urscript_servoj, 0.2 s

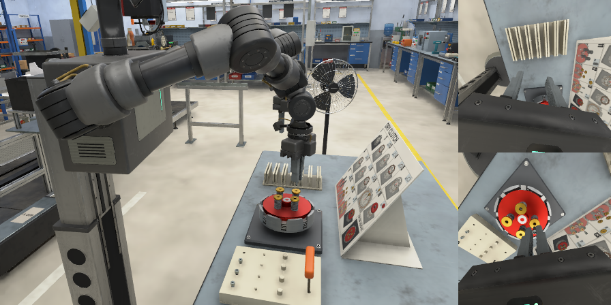R joints 112 -10 -126 80 -54 29 -145, 542 19 163, 0 0 -100, 55 84 0, 9. L joints 119 34 -120 106 -71 19 43, 520 277 222, 0 0 -100, 90 -43 0, 46. Torso joints 816. Base. Camera 493 -869 575, -15 92 -36, 99 15 -2
servoj([1.9626, -0.1678, -2.1996, 1.3928, -0.9399, 0.5001, -2.5346]) # right
rq_move(235) # right
servoj([2.0714, 0.5983, -2.0973, 1.8428, -1.2418, 0.3323, 0.7457]) # left
rq_move(149) # left
set_torso([0.816])
set_base([0.000, 0.000, 0.0000])

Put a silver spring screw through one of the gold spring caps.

servoj([1.9563, -0.1697, -2.2026, 1.3895, -0.9376, 0.4962, -2.5351]) # right
rq_move(255) # right
set_base([0.000, 0.000, 0.0002])
